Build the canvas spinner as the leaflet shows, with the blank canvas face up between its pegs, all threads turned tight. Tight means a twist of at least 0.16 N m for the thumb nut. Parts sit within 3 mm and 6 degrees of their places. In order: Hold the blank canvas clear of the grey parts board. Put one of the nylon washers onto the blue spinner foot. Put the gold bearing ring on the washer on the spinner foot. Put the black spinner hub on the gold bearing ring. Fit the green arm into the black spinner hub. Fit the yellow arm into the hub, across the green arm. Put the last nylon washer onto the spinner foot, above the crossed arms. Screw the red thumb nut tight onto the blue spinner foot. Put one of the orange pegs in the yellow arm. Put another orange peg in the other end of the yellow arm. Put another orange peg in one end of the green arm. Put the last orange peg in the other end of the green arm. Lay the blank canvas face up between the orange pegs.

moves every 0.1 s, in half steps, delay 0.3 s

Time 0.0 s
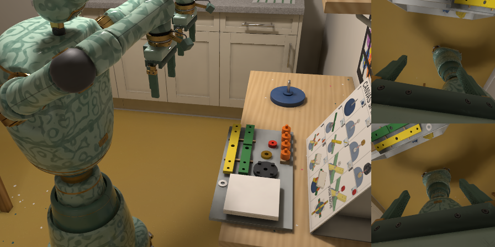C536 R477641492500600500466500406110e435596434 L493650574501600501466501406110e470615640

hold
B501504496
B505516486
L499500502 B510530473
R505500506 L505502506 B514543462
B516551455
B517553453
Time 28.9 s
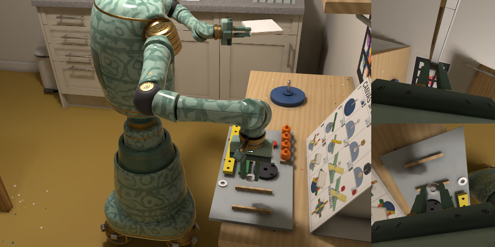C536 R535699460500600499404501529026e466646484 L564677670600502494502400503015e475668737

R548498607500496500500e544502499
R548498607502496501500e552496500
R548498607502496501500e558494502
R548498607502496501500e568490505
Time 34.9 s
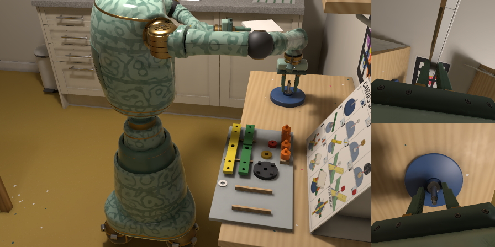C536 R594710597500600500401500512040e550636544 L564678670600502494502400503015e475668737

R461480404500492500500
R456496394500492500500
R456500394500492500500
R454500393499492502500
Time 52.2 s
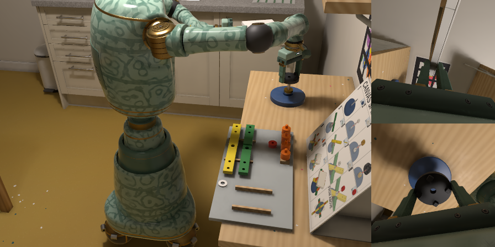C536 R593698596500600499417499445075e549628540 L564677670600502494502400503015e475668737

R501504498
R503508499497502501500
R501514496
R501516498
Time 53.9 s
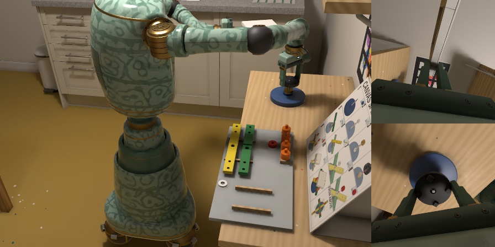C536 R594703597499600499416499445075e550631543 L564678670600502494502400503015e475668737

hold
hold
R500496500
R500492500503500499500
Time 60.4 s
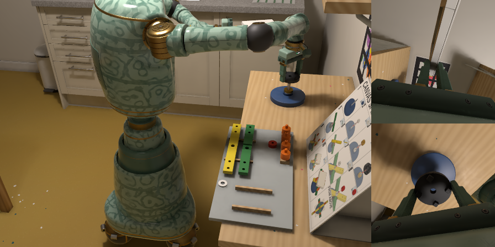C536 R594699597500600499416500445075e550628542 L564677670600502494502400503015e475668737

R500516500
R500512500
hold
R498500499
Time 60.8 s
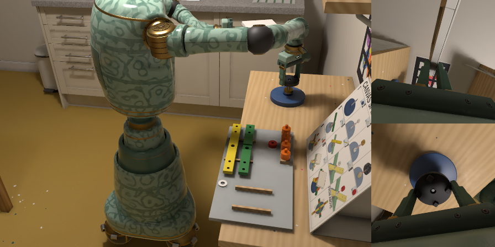C536 R594703597500600499416500445075e550630543 L564677670600502494502400503015e475668737

hold
hold
R500510500
R500520500
R500524500
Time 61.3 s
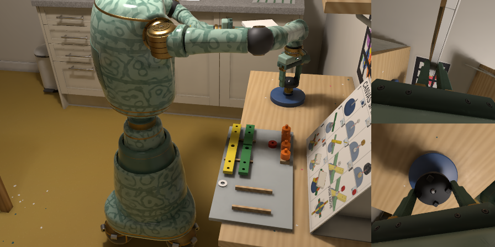C536 R594704597500600499416500445075e550631543 L564677670600502494502400503015e475668737

R500522500500498500500
R500518500
R500514500
hold
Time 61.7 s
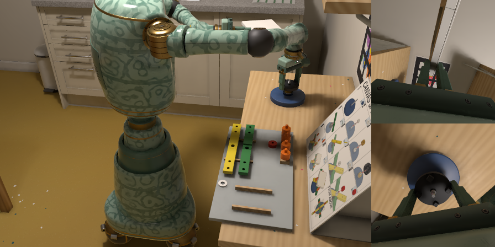C536 R594708597500600499416499445075e550633543 L564677670600502494502400503015e475668737

hold
hold
R500500500500500500515
hold
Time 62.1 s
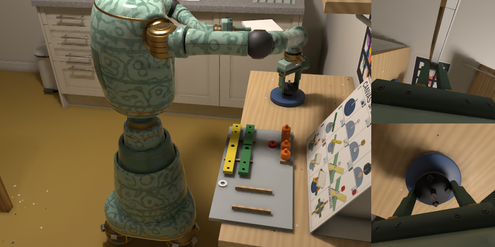C536 R594711597500600499417499444075e550635544 L564677670600502494502400503015e475668737

hold
hold
hold
hold
R498464499
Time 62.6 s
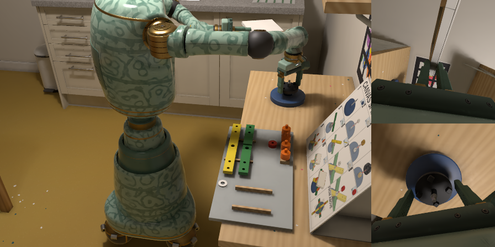C536 R594711597500600499417499444090e550635544 L564677670600502494502400503015e475668737

R495432494500502500460
R481426469500510500460
R460448439500516500466
R449472417500522500500
R443490409499526502500
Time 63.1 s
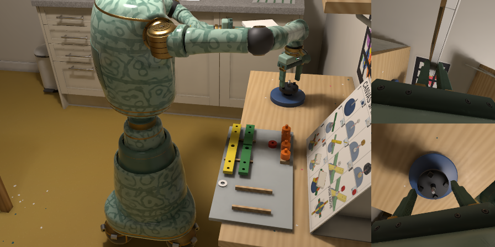C536 R593702597500600499416500445061e550631543 L564677670600502494502400503015e475668737

R438500405499528502500
R438500403499526502500
R438500403499526502500
R440500404499526502500
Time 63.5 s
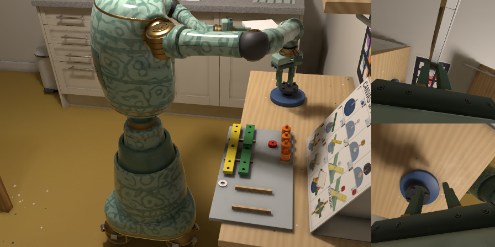C536 R583697580500600500408500460042e543627525 L564677670600502494502400503015e475668737

R440502405500526500500
R440502404500526500500
R438502405499528502500
R438500405499528502500
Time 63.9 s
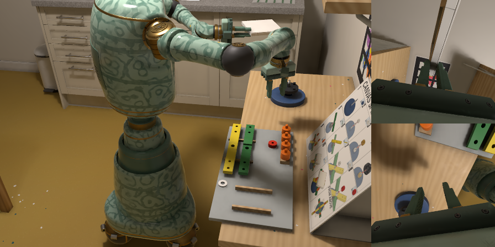C536 R572697563500600500403500475042e529629506 L564677670600502494502400503015e475668737

R440500405499526502500
R440500405499526502500
R440502404499526502500
R440504405497526501500e392538476
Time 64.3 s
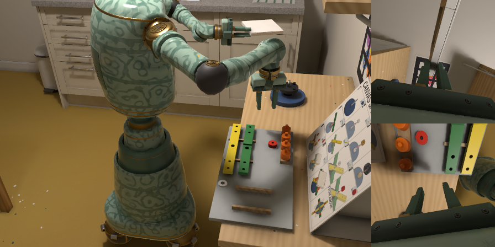C536 R560697543500600501400500494042e510635492 L564677670600502494502400503015e475668737

R442514410497526501500e399540487
R448528419500526500500
R464544442500518500500
R479552468
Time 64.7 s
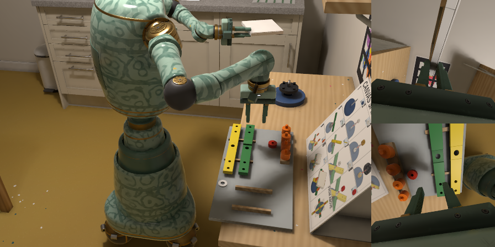C536 R547697522500600500401500515042e488642485 L564678670600502494502400503015e475668738

R492536487
R497514495
hold
hold
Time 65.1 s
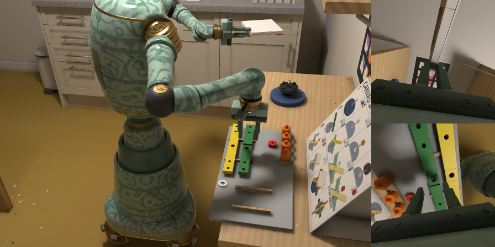C536 R540706512500600501403500525042e474647484 L564677670600502494502400503015e475668737

R500516500498498499500
R498534499498496499500e499512502
R498540499e499514502
R498532499e499510502
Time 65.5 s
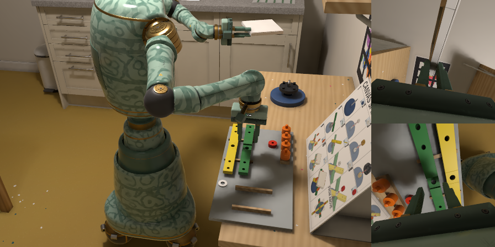C536 R540707511500600500403500525042e474647484 L564677670600502494502400503015e475668737

R498518499
R496506501
R497506501
R500508500
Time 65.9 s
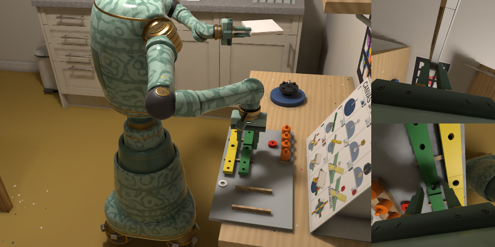C536 R540715511500600500403500523042e474649484 L564677670600502494502400503015e475668737

hold
R500502500
hold
R500500500500498500476
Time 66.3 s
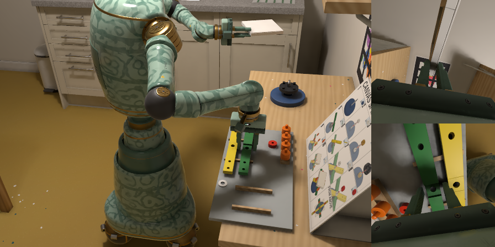C536 R540716511500600500403500523042e474650484 L564677670600502494502400503015e475668737

hold
R498498499
hold
hold
hold
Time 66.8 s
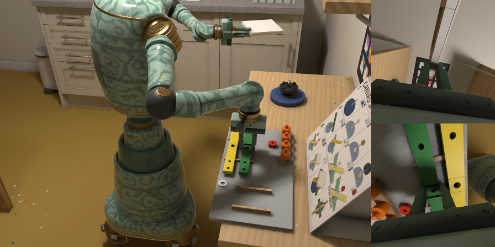C536 R540716511500600500402500522029e474649484 L564677670600502494502400503015e475668737

R499472502
R503442505
R510418520
R521416540e542482499
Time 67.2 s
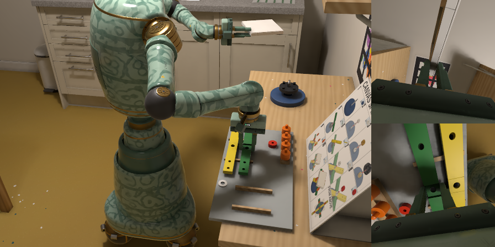C536 R540716511500600500402500522030e474649484 L564677670600502494502400503015e475668737

R538438566e569484501
R550468587
R557486598500502500500
R557494600
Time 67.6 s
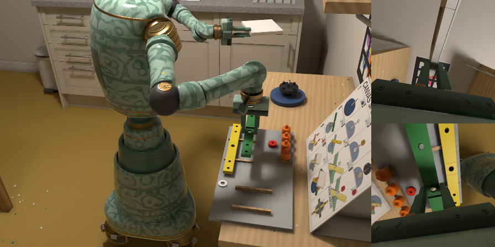C536 R543700517501600500403501522030e477646484 L564678670600502494502400503015e475668737

R556498602
R558500602
R558500602
R559500605e606456571
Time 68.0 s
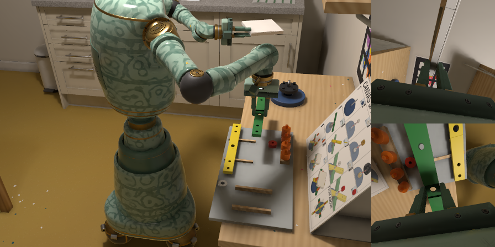C536 R554697537500600499403500523030e499639487 L564677670600502494502400503015e475668737

R558500602e595464578
R558498602503502499500
R558498602
R558498602
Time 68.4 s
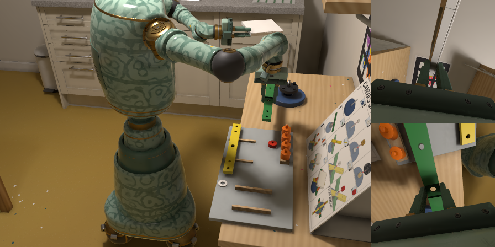C536 R566698558500600499403500523030e522630500 L564677670600502494502400503015e475668737

R558500602
R555500597
R547498582
R538498566
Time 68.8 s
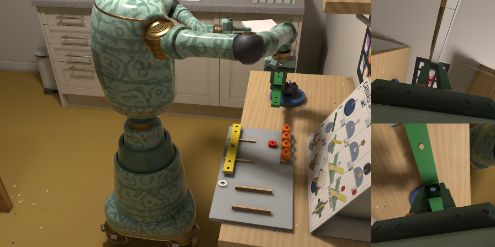C536 R578698579499600500403499524030e538626518 L564677670600502494502400503015e475668737

R522500536
R508500513
hold
hold
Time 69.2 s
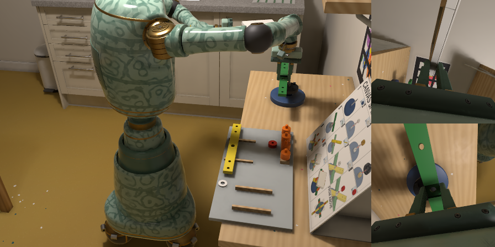C536 R587698595500600500403500524030e547626535 L564677670600502494502400503015e475668737

hold
hold
hold
R501500498
hold
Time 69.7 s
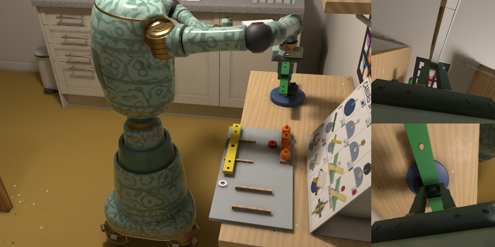C536 R588698595500600500403500524030e548626537 L564677670600502494502400503015e475668738

hold
hold
R511500504
R524502510
R528502511500498500500
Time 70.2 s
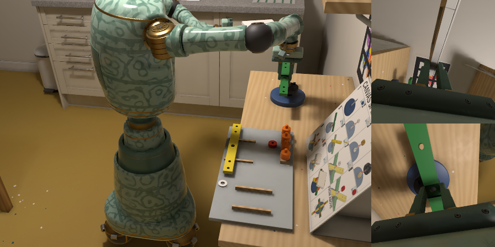C536 R588698595500600500403500524030e548627537 L564677670600502494502400503015e475668738

R524502510500498500500
R513508504
R504516501
R500518500
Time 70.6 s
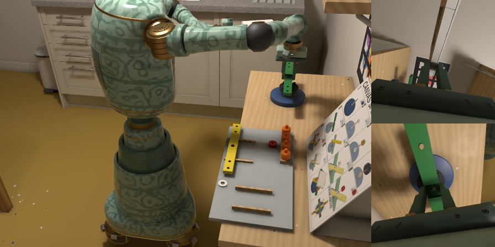C536 R593699597500600500403500523030e549627541 L564678670600502494502400503015e475668738

R500516500
R498514499
R498514499
hold
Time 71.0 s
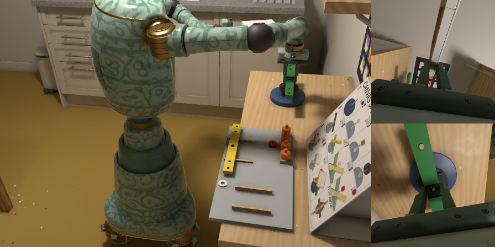C536 R594702597500600500403500523030e550629543 L564677670600502494502400503015e475668738

hold
hold
hold
R498506499
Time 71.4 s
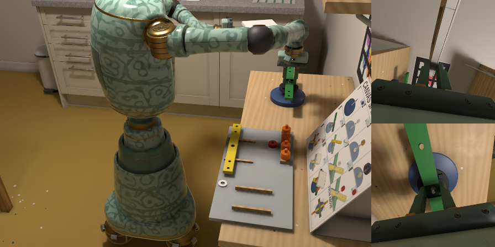C536 R594704597500600500403500523030e550631543 L564677670600502494502400503015e475668738

R498514499
R500518500
R500512500
R498506499
hold
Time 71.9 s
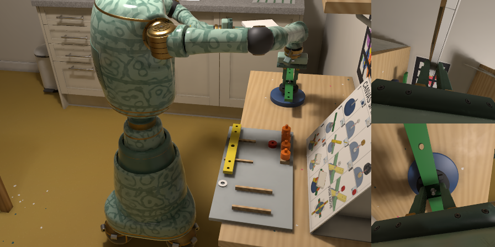C536 R594706597500600500403500523030e550631543 L564677670600502494502400503015e475668738

hold
hold
R500498500500500500513
hold
hold
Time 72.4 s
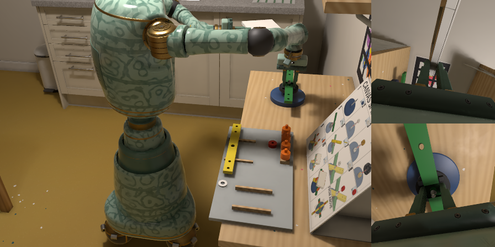C536 R594708597500600500403500523030e550632543 L564677670600502494502400503015e475668738

hold
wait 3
R495466496
R488438486
R467438458
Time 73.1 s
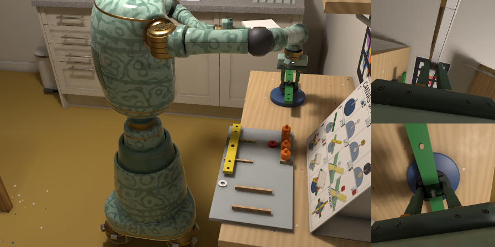C536 R594708597500600500403500523043e550632543 L564677670600502494502400503015e475668738

R447466429
R437486413
R435496408
R434500410
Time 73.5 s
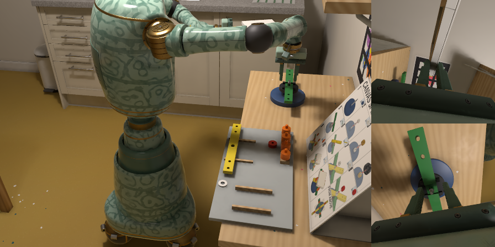C536 R589698592500600500403500523043e548627538 L564677670600502494502400503015e475668738

R434500410
R434502410
R433500407
R432502409
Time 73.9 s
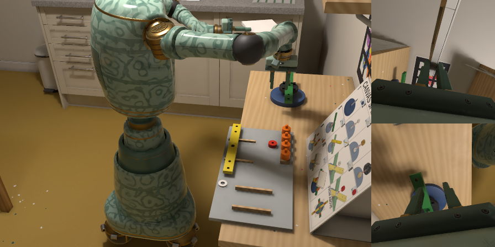C536 R576697574501600501403500523043e538626517 L564677670600502494502400503015e475668738

R432502409
R434500410497502501500
R434500410
R432502409
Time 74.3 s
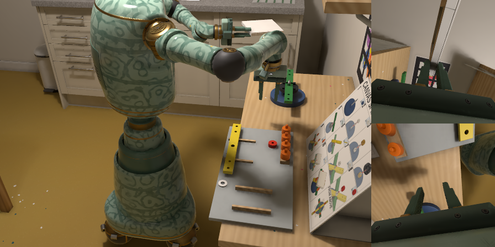C536 R563697555501600501403500523043e522630500 L564677670600502494502400503015e475668738

R432502409499500502500
R432502409e382550475
R434502410e385546487
R434502410e385528493
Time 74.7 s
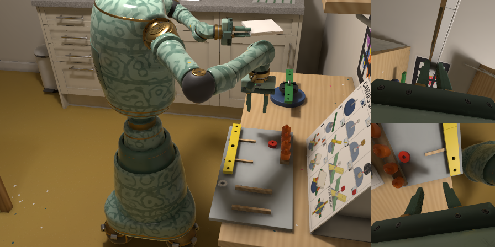C536 R549697537500600500403500524043e500639488 L564677670600502494502400503015e475668738

R434504410e389514501
R437514415e393514508
R442526423500502500500
R459544443
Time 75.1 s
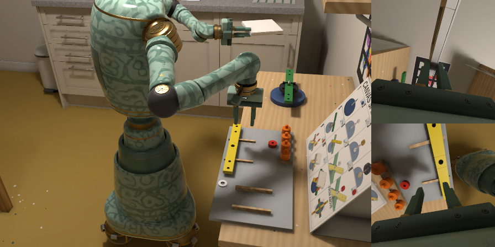C536 R536697519500600501403500524043e476648484 L564678670600502494503400503015e475668737

R477552467
R493536487497500501500
hold
hold
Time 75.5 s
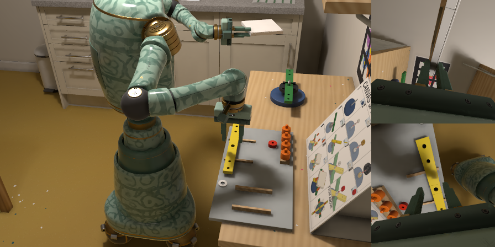C536 R526704505500600501403500525043e457650486 L564677670600502494502400503015e475667737

hold
R498512499500498500500
R499526497500496500500e501510503
R499534497e499516504
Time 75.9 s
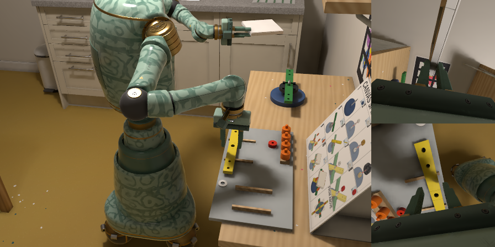C536 R526707504500600500403500525043e456651487 L564677670600502494502400503015e475667737

R500534500e499518504
R500530500
R498524499
R500512500
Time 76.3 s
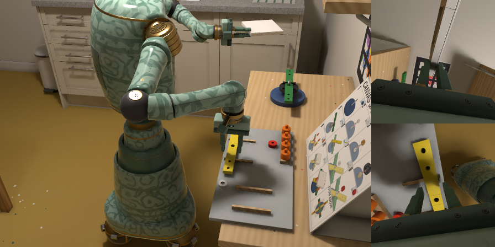C536 R526712504500600500403500523043e456653487 L564677670600502494502400503015e475668737

hold
hold
R498498499500500500476
hold
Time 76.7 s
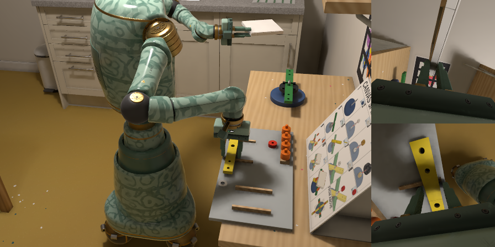C536 R526716504500600500403500523043e456654488 L564677670600502494502400503015e475668738

hold
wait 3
R499472502
R503442505500498500500
R512422514500494500500e519478491
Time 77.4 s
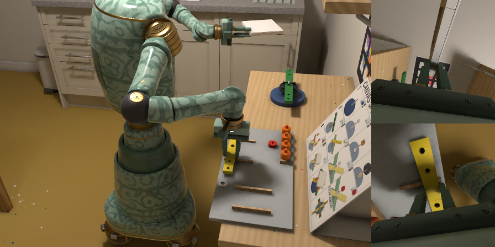C536 R525716504500600500403500523029e456654487 L564677670600502494502400503015e475668738

R524420529500490500500e538476487
R539438544500478500500e563476486
R549464557499466502500e580478485
R561484567500462500500e593480490
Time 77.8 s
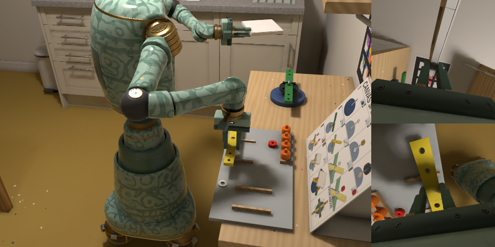C536 R526709505500600500402500522029e457651486 L564677670600502494502400503015e475668737

R565494573501460498500e600480496
R566498575501460498500e604476503
R566498575502460501500e607476513
R566498575502462501500
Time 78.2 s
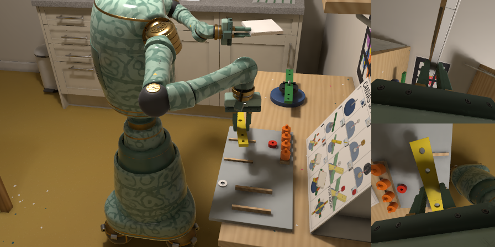C536 R536698516499600499400499501029e473646484 L564677670600502494502400503015e475668737

R567498574501462498500
R566500575501460498500
R568498576503460499500
R568498576503460499500
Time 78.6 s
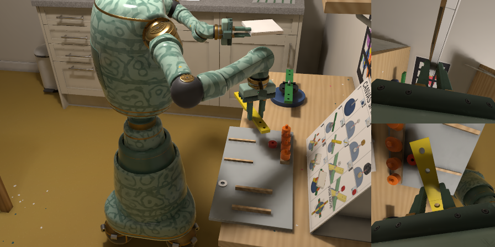C536 R550698532499600500404499473029e495640486 L564677670600502494502400503015e475668737

R566498575501460498500
R566498575501460498500
R568498576501460498500
R568498576503462499500e571476573
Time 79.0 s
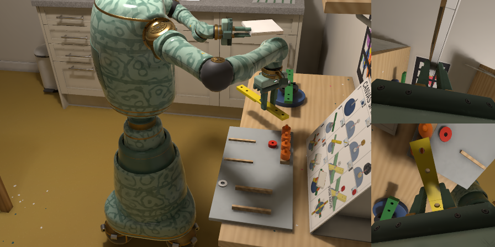C536 R564698547499600500415499447029e516633495 L564677670600502494502400503015e475668737

R566500575503462499500e566482577
R568498576501460498500
R566498575501460498500
R569498574501460498500
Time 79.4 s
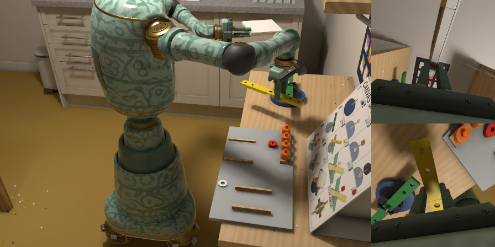C536 R578698563499600499434499425029e532628509 L564678670600502494502400503015e475668737

R566498571503462499500
R561498567503464499500
R548500553501472498500
R530498531501484498500
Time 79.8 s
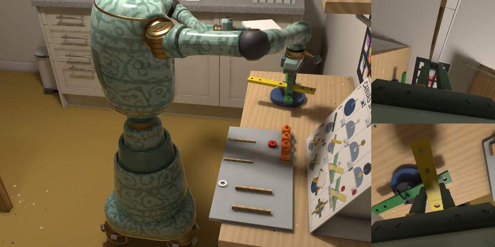C536 R591698579499600499457499410029e544627527 L564678670600502494502400503015e475668737

R512498510501494498500
hold
hold
hold
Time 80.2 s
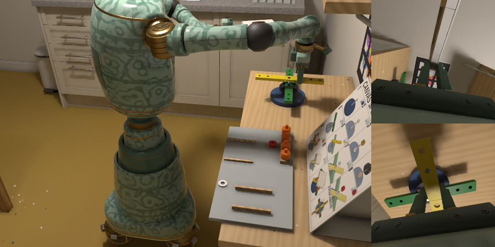C536 R601698590499600500476499403029e550628542 L564678670600502494502400503015e475668737

hold
R503502509
R506504521
R504506526
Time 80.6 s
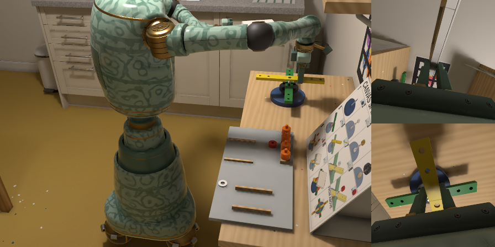C536 R602698590500600500477500403029e550628542 L564677670600502494502400503015e475668737

R504508522498500499500
R503516511
R501526504
R500526500
